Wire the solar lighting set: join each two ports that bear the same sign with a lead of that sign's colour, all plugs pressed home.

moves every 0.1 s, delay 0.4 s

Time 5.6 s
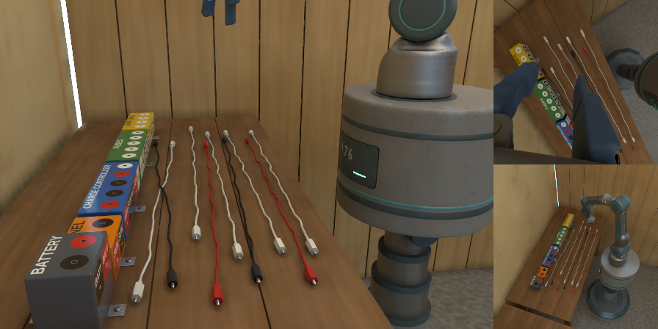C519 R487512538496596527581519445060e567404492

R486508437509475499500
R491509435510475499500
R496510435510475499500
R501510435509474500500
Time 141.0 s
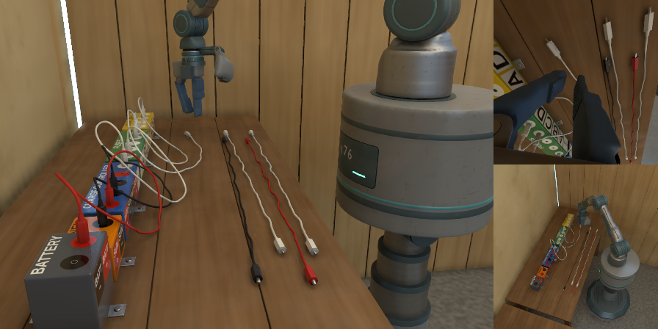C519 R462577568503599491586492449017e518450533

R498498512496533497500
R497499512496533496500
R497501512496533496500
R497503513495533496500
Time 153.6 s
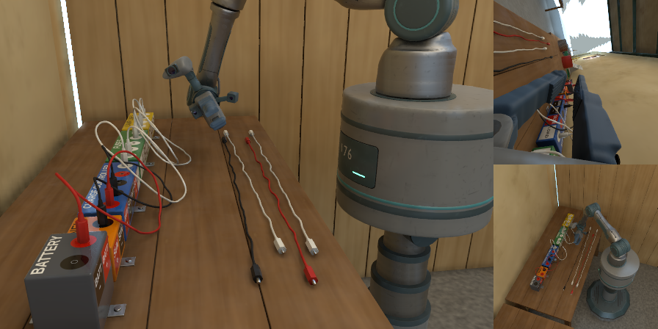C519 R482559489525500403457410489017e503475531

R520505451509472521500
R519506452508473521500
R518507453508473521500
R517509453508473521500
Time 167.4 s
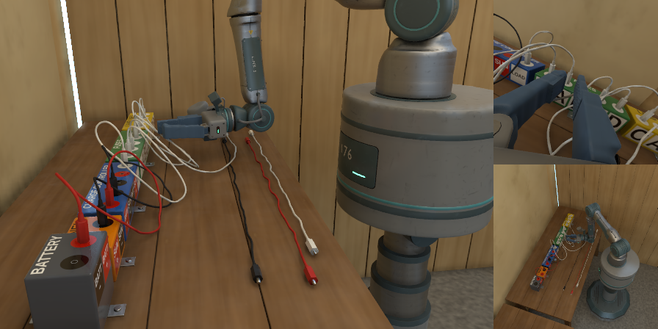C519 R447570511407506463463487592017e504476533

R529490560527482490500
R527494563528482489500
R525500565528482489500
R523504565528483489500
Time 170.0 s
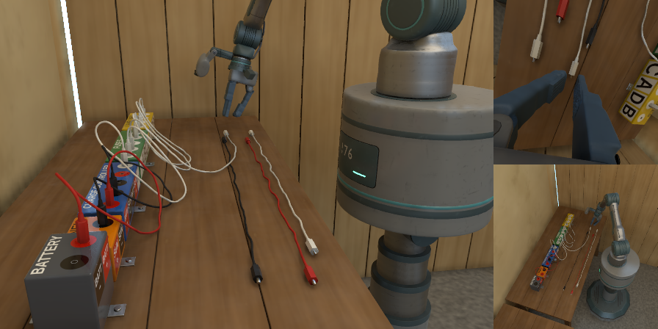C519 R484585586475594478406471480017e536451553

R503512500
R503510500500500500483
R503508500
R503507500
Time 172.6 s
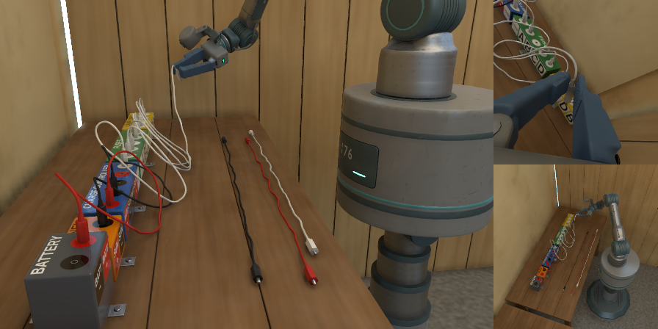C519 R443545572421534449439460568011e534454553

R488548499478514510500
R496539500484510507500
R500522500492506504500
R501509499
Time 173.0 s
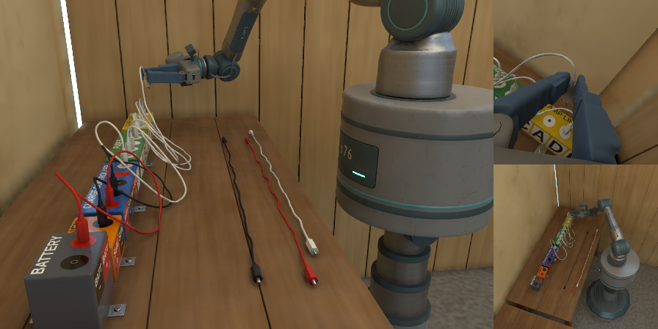C519 R422550570408501461461482590011e521474553

hold
hold
R501502499
R501506499499500500500
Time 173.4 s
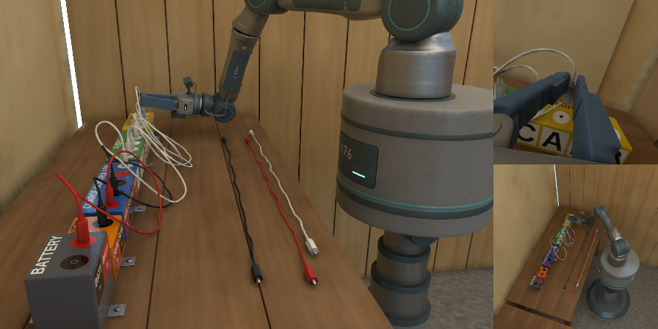C519 R418566570404484476476501597011e515494553

R501511499498500499500
R501512499
R503510500
R510507501
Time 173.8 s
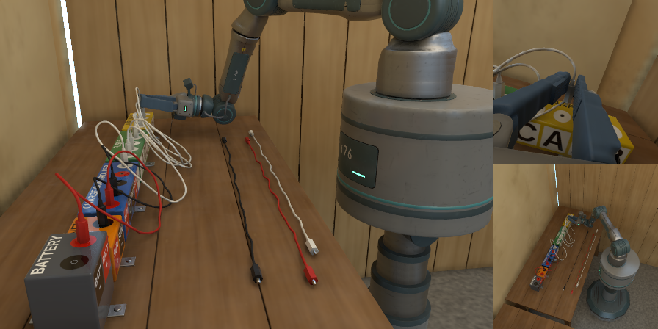C519 R418566570404484477476501597011e515495552

R515505503
R507503508
R493501512
R482500506
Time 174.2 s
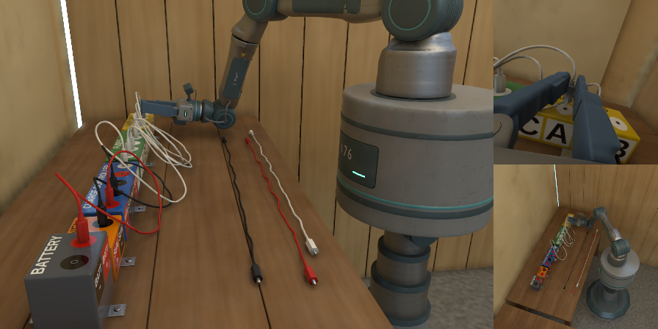C519 R418570570404484477476503597011e514498553

R480500495
R488500483
R499500478
R510500486
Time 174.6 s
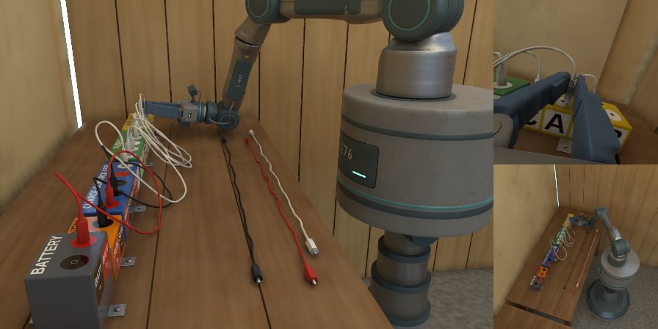C519 R420571573404484477476503597011e516500554

R516500498500499500500
R520500505
R518500504
R504499503
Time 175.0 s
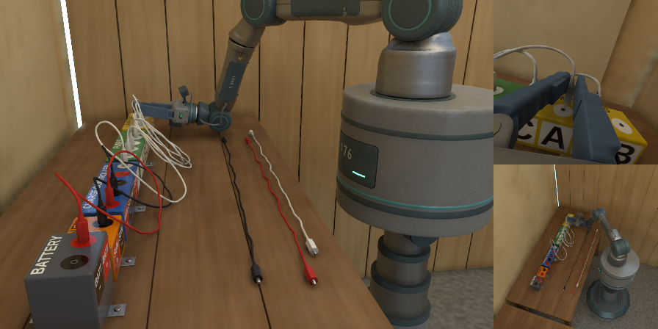C519 R415571569404484478477503597011e513500551

R490498502
R489498501
R496500500
R501501500
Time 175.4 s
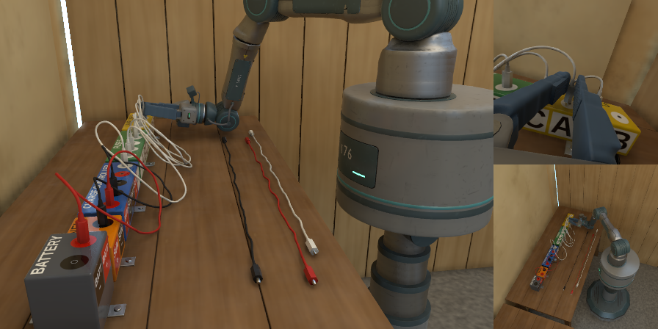C519 R422571569404484477476503597011e515498553

R501503499
R501505499
R502507500
R502510500
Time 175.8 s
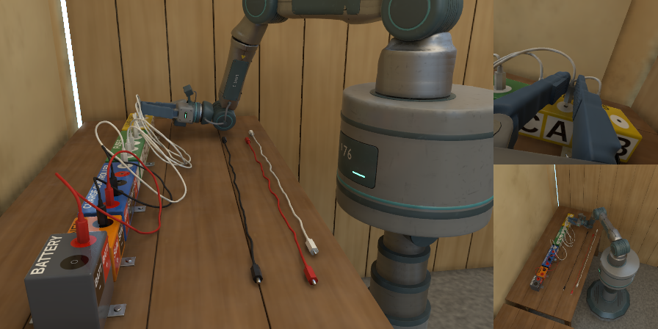C519 R418571570404484477476503597011e514499553

R502512501501500499500
R503515501501500497500
R503517501
R503514500
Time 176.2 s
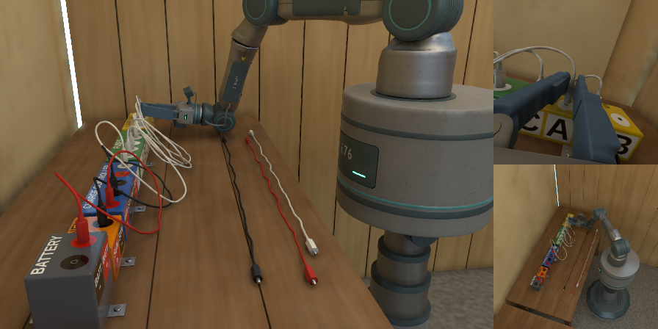C519 R418572570404484477476503597011e514501553

hold
hold
R502509500
R501505500500501499510
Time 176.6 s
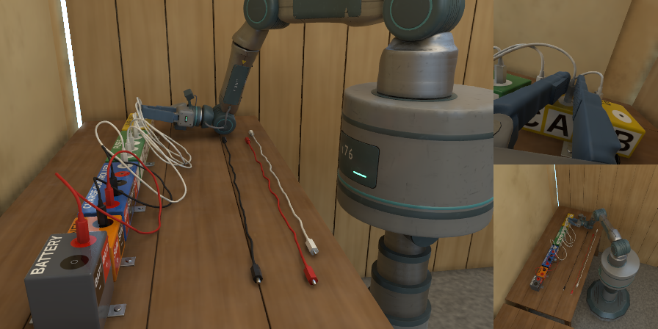C519 R418574570404484476475503597011e514503553

R501503500500501499509
hold
R501502499501500500500
hold
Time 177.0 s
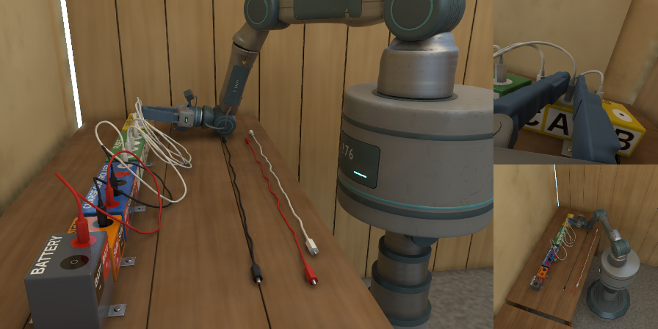C519 R418574570404484476476503597011e514504553

hold
hold
hold
hold
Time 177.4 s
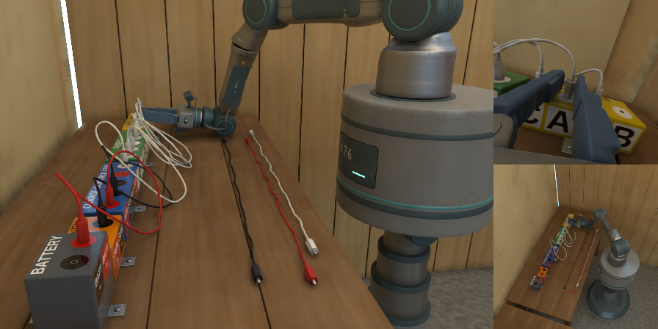C519 R418575570404485477476503597020e514503553

hold
R502499499
hold
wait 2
R513498502501500496500
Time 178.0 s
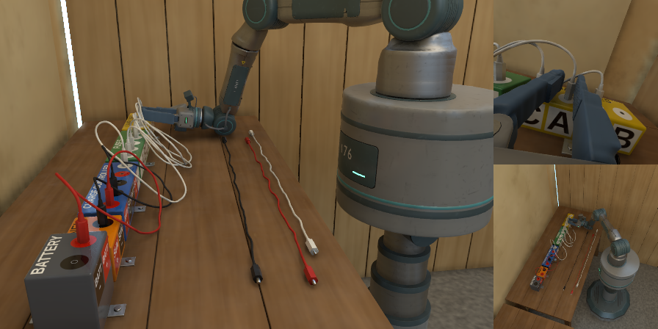C519 R418575570404485477476503597020e514503553

R525496506503499492497
R535494507510495490500
R538495507517490489500
R542494506522486487500
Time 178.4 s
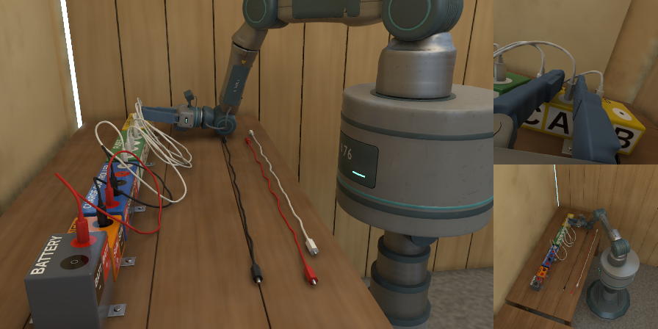C519 R419575570404485477476503597020e514503553

R546491505526484486500
R547487503528483485500
R546485501528482485500
R545485500528482485500
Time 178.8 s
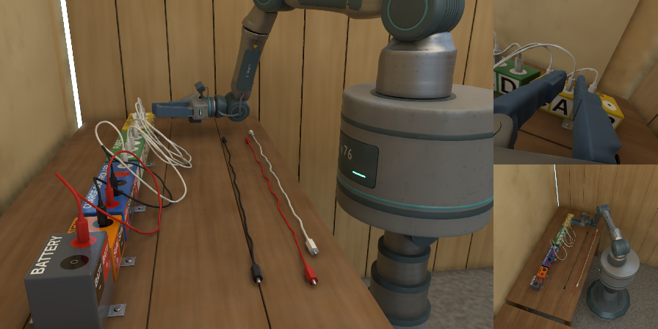C519 R430573572405500470470494595017e521490558

R545486499528482485500
R547488497527482485500
R548493496527482485500
R547504495527482485500
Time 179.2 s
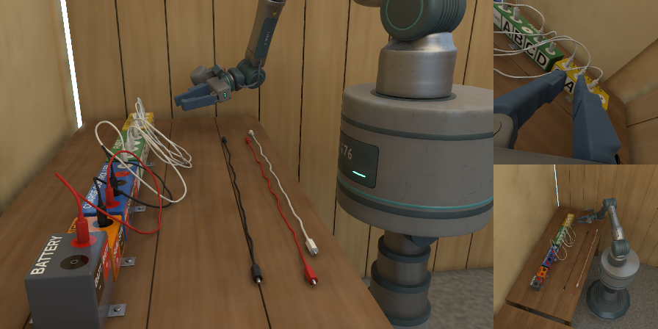C519 R448568574416531456447469579017e533469561

R544516494527482484500
R538530494527482484500
R531538495526482485500
R521539497522484487500
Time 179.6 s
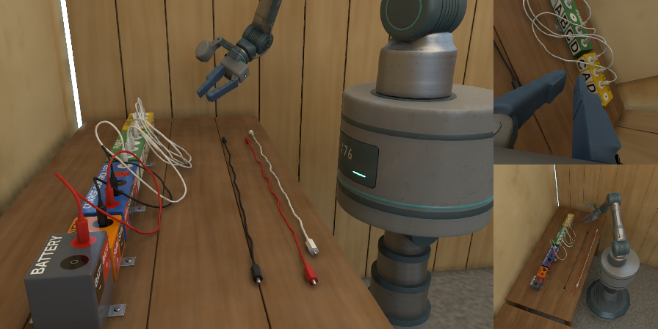C519 R467564573436563456424457549017e540448554

R512533500517488490500
R506520501510493494500
hold
hold
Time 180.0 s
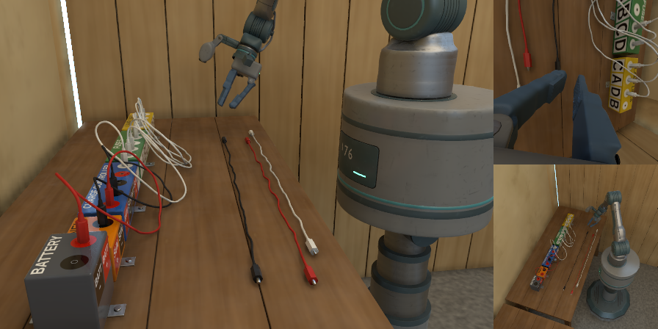C519 R482574571461587471408463512017e540440546

hold
R495511483501496500500
R490522470501492500500
R489528468500493500500
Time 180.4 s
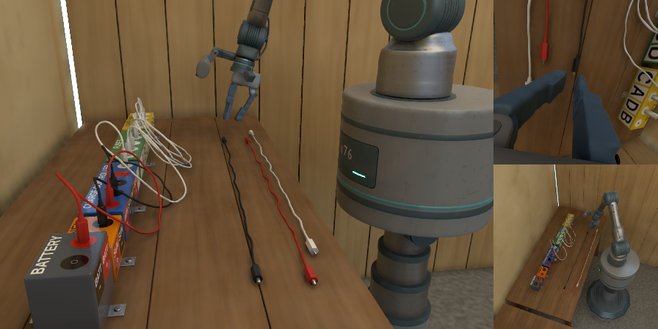C519 R485582571472594482404471495017e536442545

R493526478
R499521489500499501500
R502516496
R503512500
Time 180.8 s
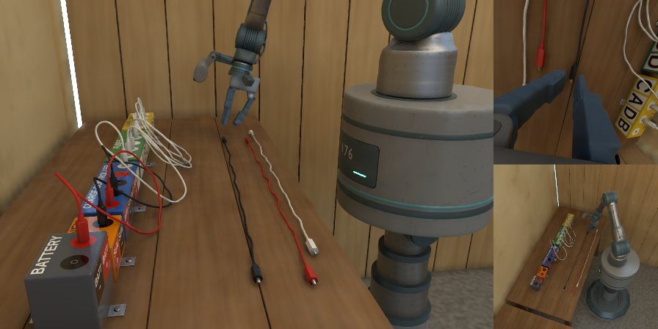C519 R483586565473594481405471490017e532444543

R503510500500500500483
R503508499
R503506499
hold
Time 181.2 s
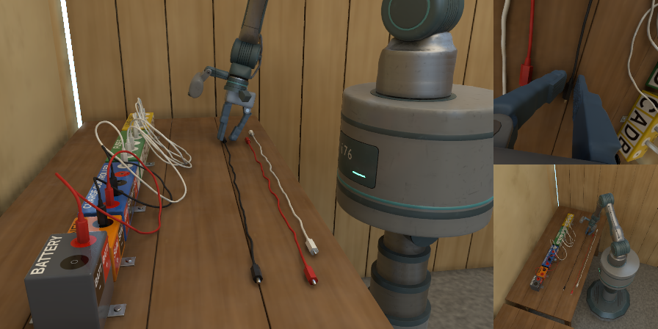C519 R482595560474594480405471487017e527449544

hold
hold
hold
R502498499
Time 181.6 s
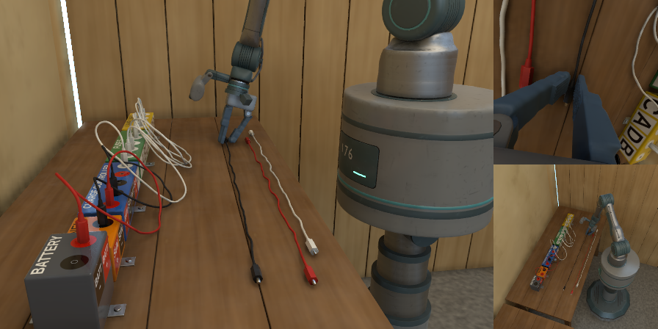C519 R482597560473594480405470487011e527451545

R501488498499501500500
R498472493495502502500
R497459486491505505500
R493451475487507507500
R489449463483509508500
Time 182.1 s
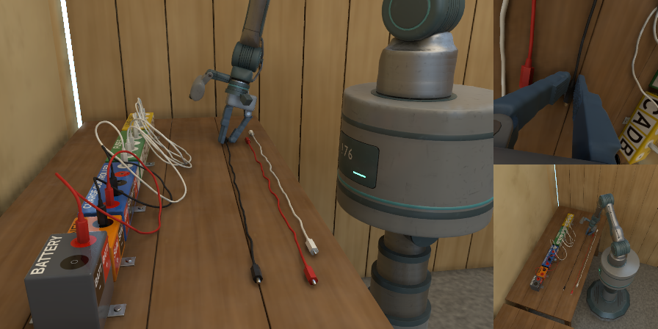C519 R482597560473594480405471487011e527450545

R484452453481509508500
R482457447479509509500
R481462443479509509500
R480465442479509509500
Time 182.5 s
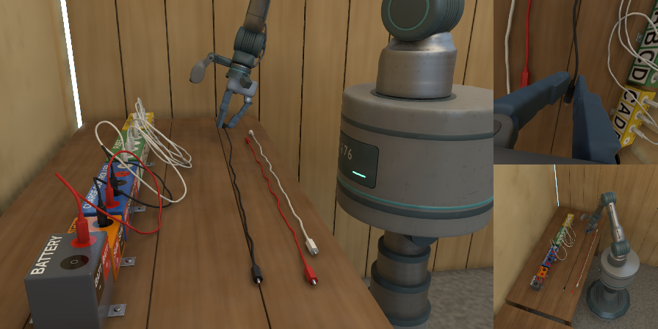C519 R480582555467590472407464497011e533441541

R479468440479509508500
R479471440478509508500
R479474439478509508500
R478476439478509508500
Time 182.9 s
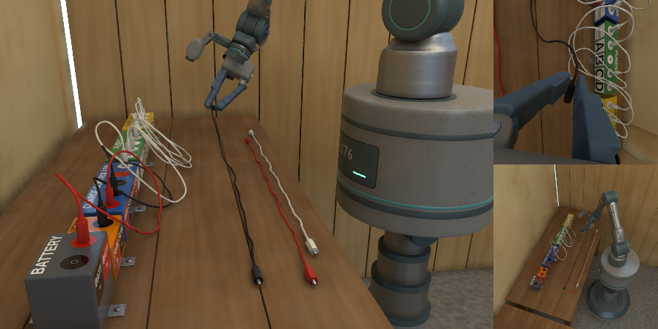C519 R473564534453576455412457520011e536432533

R477479438479509508500
R476481437479509508500
R476485437479508508500
R475489437479508507500
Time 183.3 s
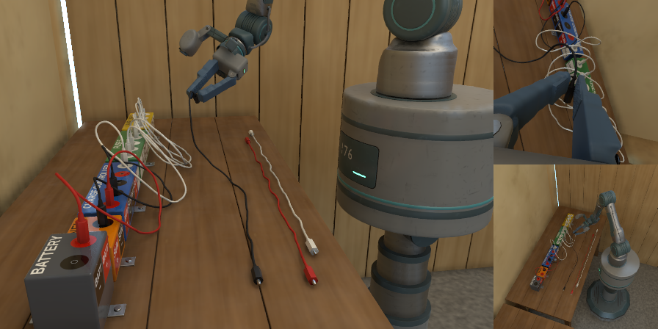C519 R465551510439556443421458544011e533429525

R474495438479508507500
R473500438479509507500
R472511441480509508500
R473522446481509508500
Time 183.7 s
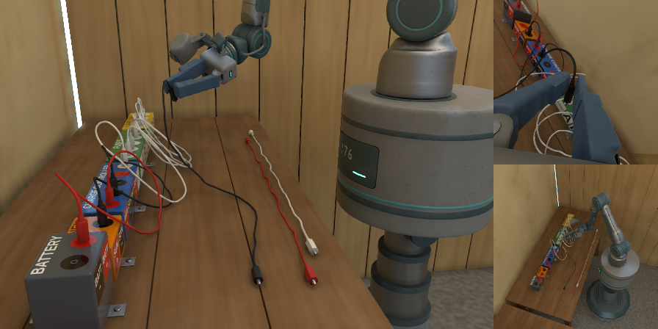C519 R455543485427532439431467565011e523432514

R477538459481509507500
R482548471482509507500
R490549485485508506500
R496541493489506504500
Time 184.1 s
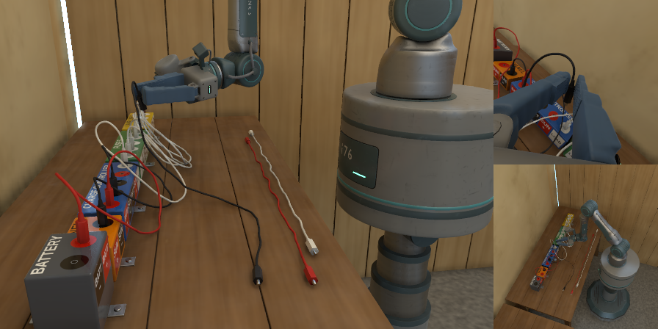C519 R443543461418508443443482580011e506444496

R501525499
hold
hold
R501501499500500500500
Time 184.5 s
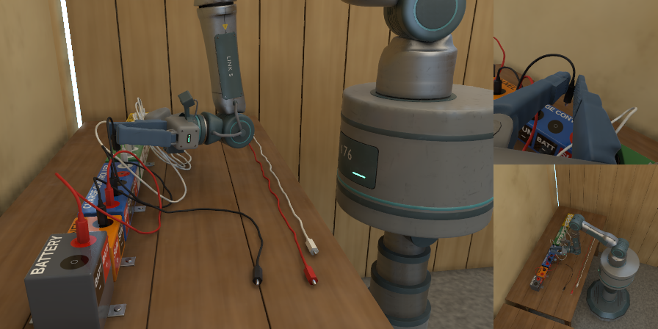C519 R435559448412487454454498589011e491474478

hold
R501502499
R501508499
R502514499
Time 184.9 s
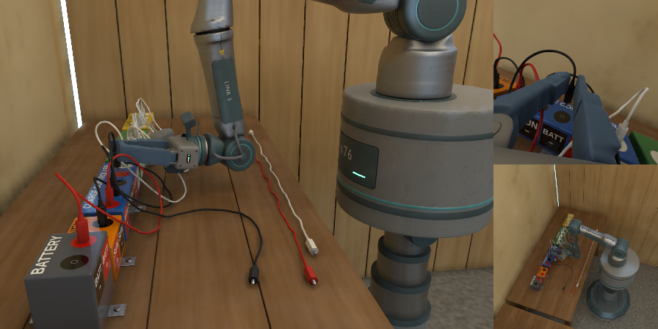C519 R435565448411484457456501590011e489482476

R502515499
R502511500
R501509500
R501509500
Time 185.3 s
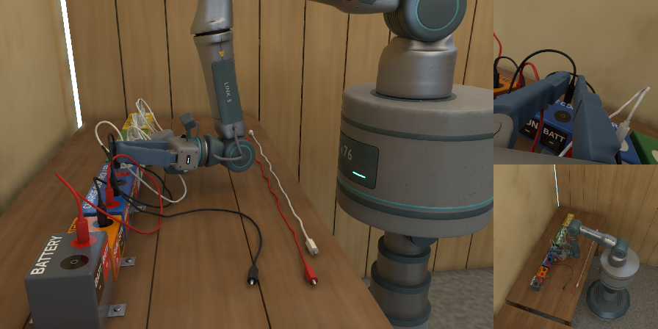C519 R435566448411484457456501590011e489483475

R501510500
R502512501501500499500
R503513501501500498500
R503513501501500497500
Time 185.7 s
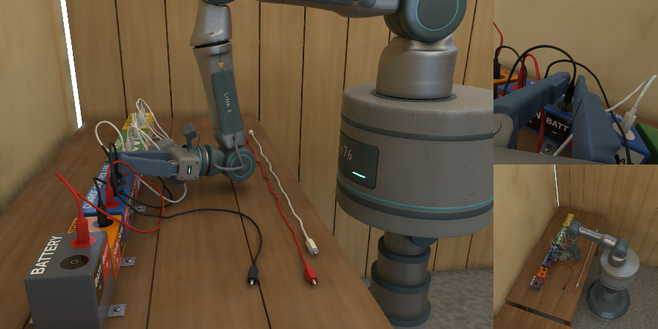C519 R435571448411484457456502590011e488488475

hold
hold
R502508500
R502504499501501499510
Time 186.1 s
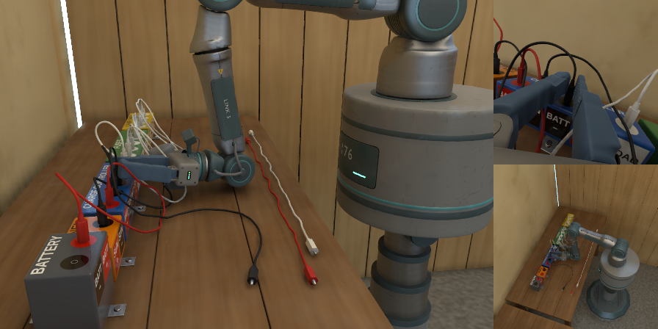C519 R435573448411483457456502590011e488491475

R502503499501501499509
hold
R502501499
R504500500
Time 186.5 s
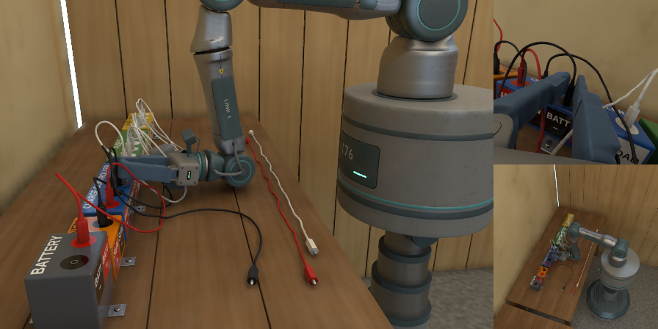C519 R435573448411484457456502590011e488491475

R512498505502499497500
R522497510504498494497
R529495511507492497500
R531495507510485503500
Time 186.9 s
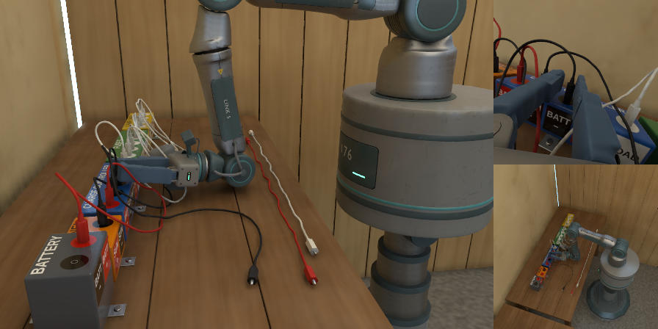C519 R435574448411485458457502590020e488491475

R534493503512478510500
R538489498513473514500
R539487492513471518500
R538486487512471520500
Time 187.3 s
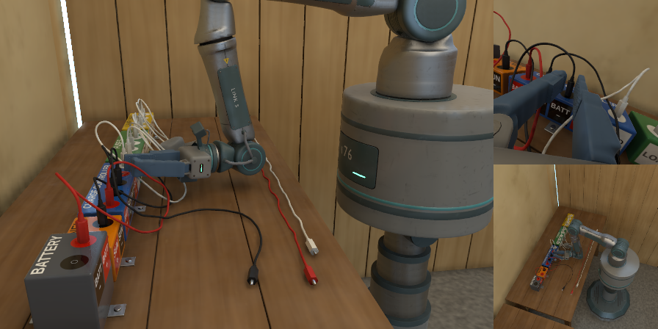C519 R442573451412491453453499588017e488486481

R535487481511471521500
R531487478510472521500
R528488476509472522500
R527490474509472522500
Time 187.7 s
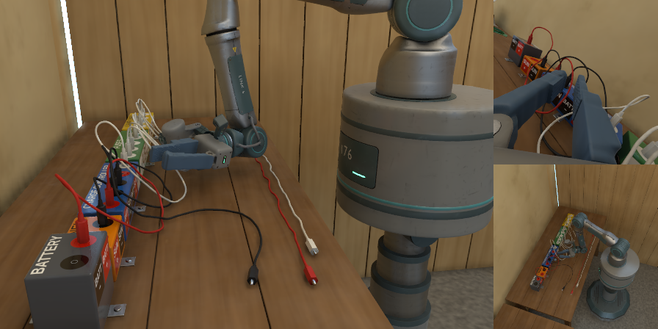C519 R456569451434488425429475566017e490483500

R526491473509472522500
R524492473509472522500
R523494473508472522500
R522496472508472522500
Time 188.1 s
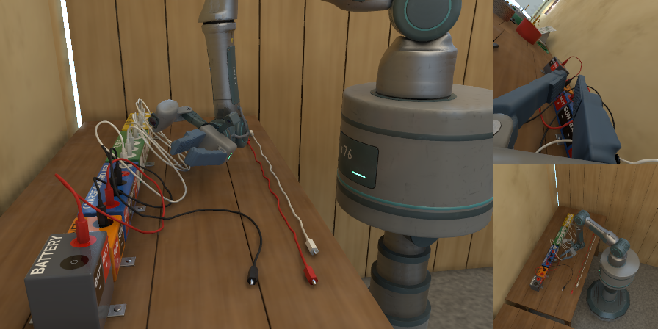C519 R469563443471486405422446531017e492479503

R521497472508473522500
R519498472508473521500
R518500472508473521500
R517502472508473522500
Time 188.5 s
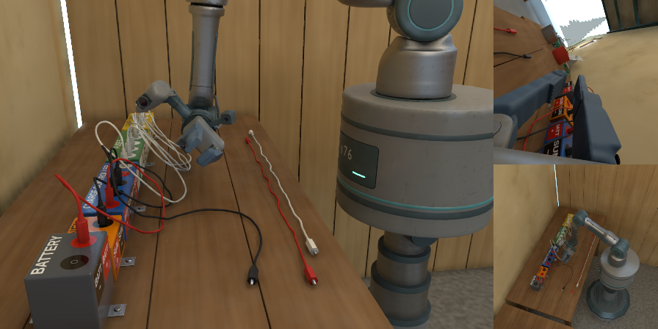C519 R479560432513496401438422495017e492471494

R517503473507473522500
R516504473507473521500
R515506473508474521500
R514508473508474522500
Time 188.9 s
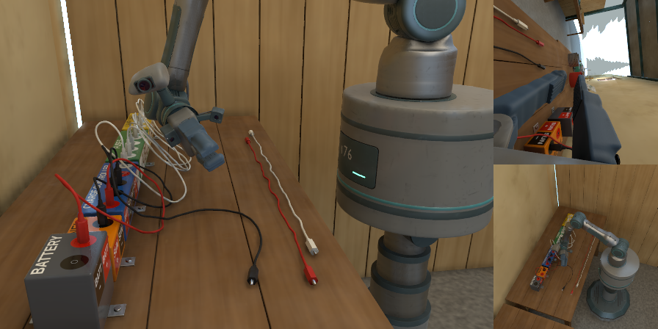C519 R486559421548516414471410467017e495463478

R513509474507473522500
R512511474507473521500
R511514475507473521500
R510515476507474522500
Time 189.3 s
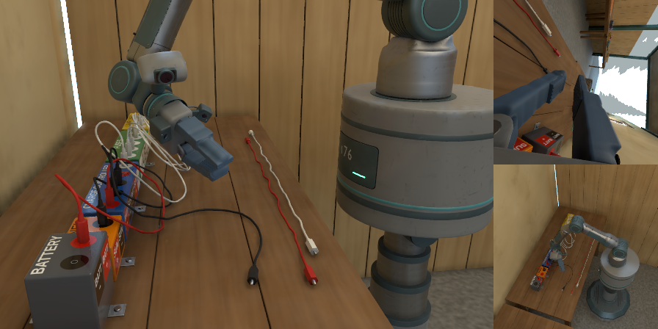C519 R493561410568542440515412455017e501456462

R508517477507474522500
R507520478507473522500
R506525480507473521500
R504527483506474521500
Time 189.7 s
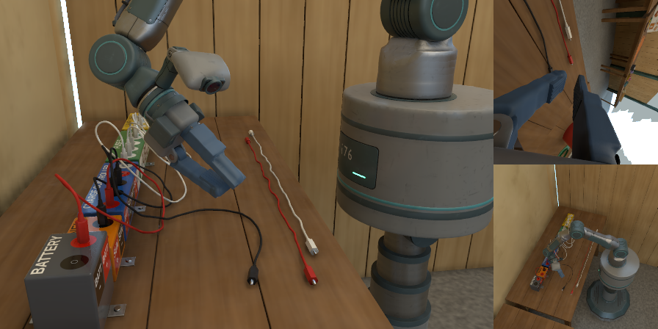C519 R497565400568567472556427461017e510451445

R503526490505478518500
R501522495504483513500
R500514499502491507500
R500506501501497503500
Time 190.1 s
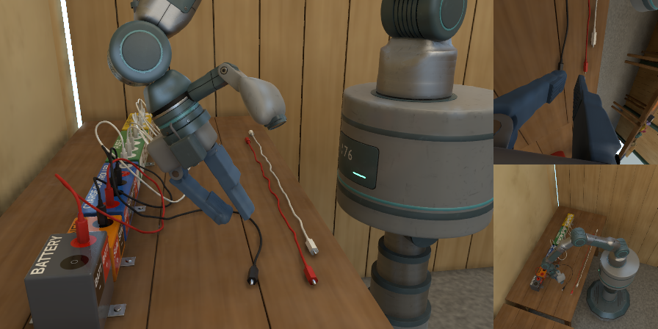C519 R500573390549587503586452484017e521449429

hold
hold
hold
hold
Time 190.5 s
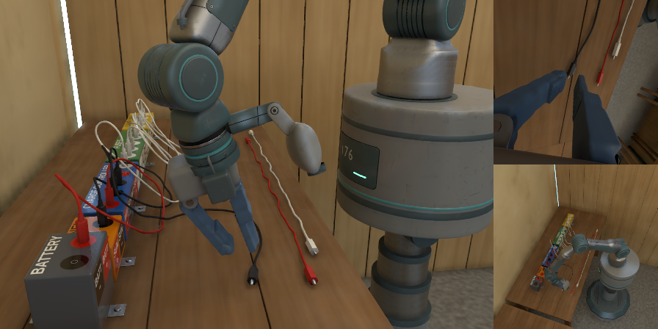C519 R500582387529594518595470504017e527452420

R500501502
R500501503
hold
hold
hold
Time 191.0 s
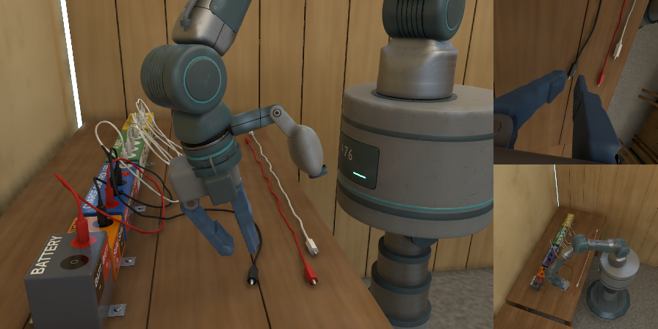C519 R500582387528594518596471504017e527451420

R507511511500506500500
R513522519500511500500
R513527521499510500500
R509525514499506500500
R504521507
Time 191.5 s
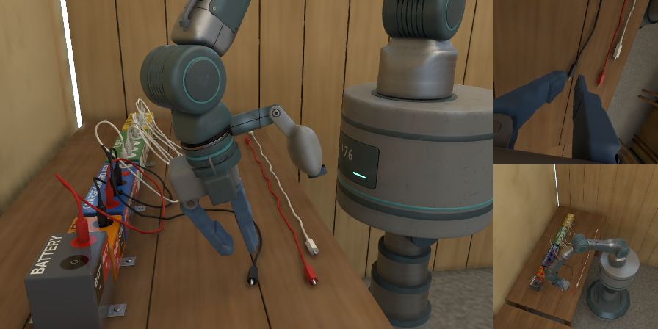C519 R500582387528594518595471504017e527451421

R501517503
R499512501
R499510502500500500483
R498507502
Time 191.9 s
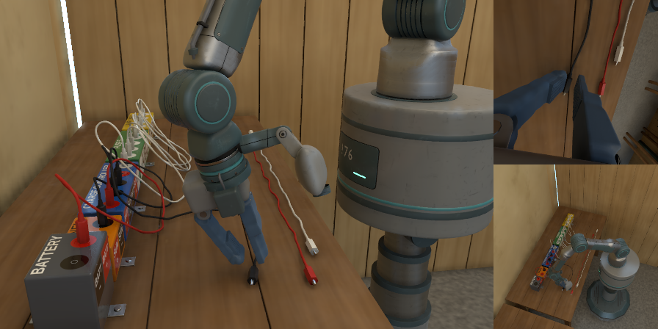C519 R505592394530594514595471493017e524453422

R498507502
hold
hold
hold
